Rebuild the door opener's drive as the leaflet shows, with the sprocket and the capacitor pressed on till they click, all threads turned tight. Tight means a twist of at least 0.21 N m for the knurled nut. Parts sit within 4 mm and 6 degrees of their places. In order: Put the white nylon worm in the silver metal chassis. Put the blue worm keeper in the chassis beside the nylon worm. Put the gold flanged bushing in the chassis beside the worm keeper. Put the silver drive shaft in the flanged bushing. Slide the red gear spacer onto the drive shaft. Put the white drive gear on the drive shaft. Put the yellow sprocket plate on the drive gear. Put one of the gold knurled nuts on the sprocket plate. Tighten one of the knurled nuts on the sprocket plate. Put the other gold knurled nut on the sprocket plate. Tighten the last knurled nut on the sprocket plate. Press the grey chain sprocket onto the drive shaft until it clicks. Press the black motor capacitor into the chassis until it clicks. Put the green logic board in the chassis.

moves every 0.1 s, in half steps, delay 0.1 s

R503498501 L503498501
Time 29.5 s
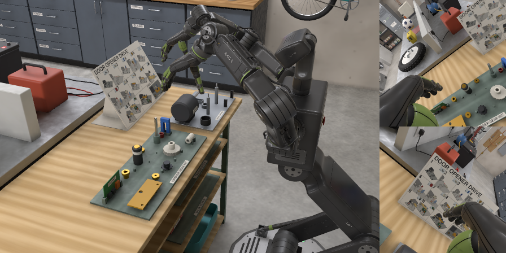C531 R481658654500600500406500535096t515488623i521606624m504606625r487607622l472604602e558646685 L490640550500600501594500466096t515512623i521394624m504394625r487393622l472396602e551622483

R503494501 L503494501
R503484501e500486500 L503484501e500486500
R504470500e501472502 L504470500e500470500
R504456500e500460500 L504456500e500460500
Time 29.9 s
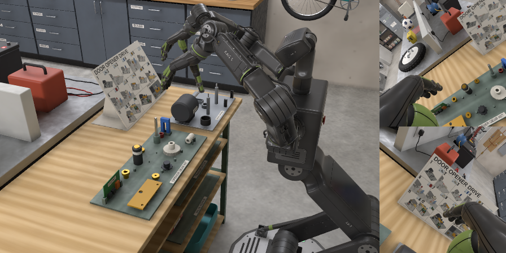C531 R481655654500600500406500535096t515488623i521606624m504606625r487607622l472604602e558644685 L490637550500600501594500466096t515512623i521394624m504394625r487393622l472396602e551620483

R503448501e500454496 L504448500e501456504
R502448499e500454496 L503448501e501456504
R504454500e499458498 L503454501e501458502
R504458500e500460500 L503456501e500460500
